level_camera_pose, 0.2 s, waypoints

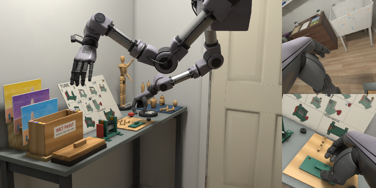R -9 518 2041, -12 97 -23, -88 0 48, 29, tips 15 25 124, 22 69 125, 5 69 125, -11 40 66, -27 38 60. L -242 228 1416, -12 99 1, 11 0 99, 96, tips 15 12 123, 26 -105 124, 5 -106 125, -16 -106 122, -40 -102 103. Base. Camera 601, 0 20 98, 100 0 0
R498630760488597477412500548029t500500500i500500500m500500500r500500500l500500500 L440557604488599501511500599096t500500500i500500500m500500500r500500500l500500500 B500500500

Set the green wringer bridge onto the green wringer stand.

Rt500499500m500499500r500500499
